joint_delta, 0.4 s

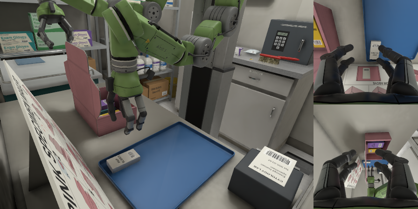R joints 12 29 51 36 142 160 -66, 621 -187 1129, 1 48 -88, -100 2 0, 44, tips 18 -30 146, 18 30 146, -18 30 147, -18 -31 146. L joints 6 25 21 68 117 151 19, 591 248 990, 0 0 -100, 3 100 0, 58, tips 18 37 147, 18 -37 147, -18 -38 146, -18 37 146. Torso joints 809. Base. Camera 823 639 1279, -59 -67 -46, -77 64 5

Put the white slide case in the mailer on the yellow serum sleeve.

R500499502499499501499499t500500500i500500500m500500500r500500500 L537603406436597373557499t500500500i500499500m500500501r500500500 B500500500
